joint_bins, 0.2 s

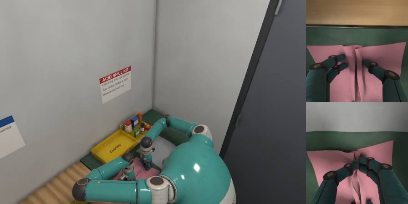R joints 89 37 -68 123 -104 96 104, 336 -19 23, -1 1 -100, -100 4 1, 0, tips 0 -5 143, 12 11 145, -12 11 145. L joints 98 65 -85 135 -100 77 91, 340 145 17, -1 0 -100, 100 -4 -1, 40, tips 0 25 146, 12 -35 147, -12 -31 147. Torso joints 419. Base. Camera -188 652 1117, 49 -68 -55, -80 -60 3

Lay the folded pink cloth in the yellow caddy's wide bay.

128 128 128 128 128 128 128 0 128 128 128 128 128 128 128 128 128 128 128 128 128 128 128 128 48 128 126 128 128 128 128 128 128 128 128 128 128 128
